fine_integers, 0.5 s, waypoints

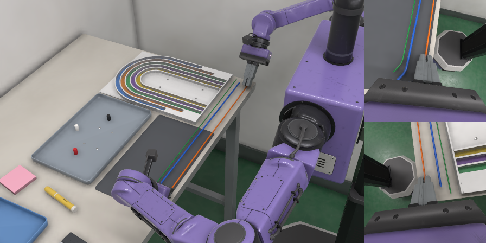R 354 -261 818, 4 65 -76, 100 -6 0, 3. L 387 283 820, -3 -65 -76, -100 5 0, 3. Base. Camera -55 991 1816, 35 -66 -67, -90 -44 -4
35449,-26102,81846,-18692,-17679,-6858,265,38712,28350,82027,17576,-18525,6487,259,0,0,0

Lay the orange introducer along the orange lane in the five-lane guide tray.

36505,-26957,86637,-20255,-15254,-8446,0,41273,26714,86584,19505,-15867,8200,373,1,0,3
